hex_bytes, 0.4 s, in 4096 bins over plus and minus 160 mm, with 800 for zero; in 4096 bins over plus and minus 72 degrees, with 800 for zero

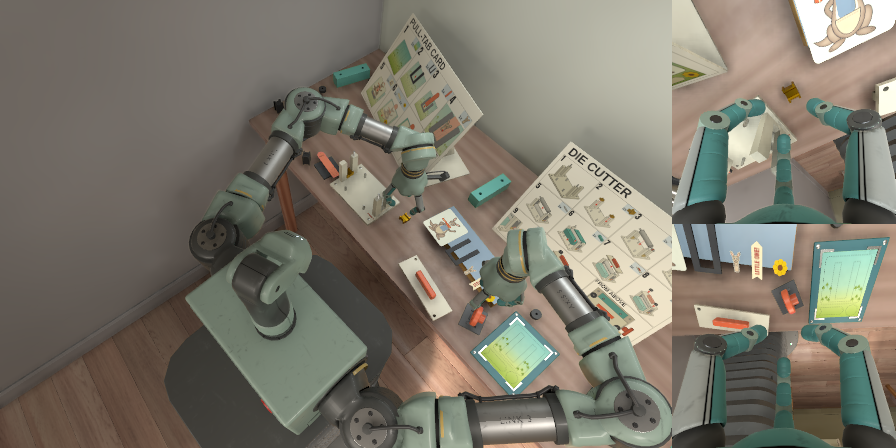R 335 925 328, 0 100 0, 8 0 -100, 45, tips 0 -31 146, 27 15 147, -26 15 147. L 184 1027 646, 0 100 0, 54 0 -84, 53, tips 0 37 147, 28 -17 148, -28 -17 148. Base. Camera 1110, -1 87 49, 100 1 0

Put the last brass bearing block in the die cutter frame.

800800800800800800AD1800800800800800800800800800800800800800800800C7780080080077184C7EF88D8507EF800800800
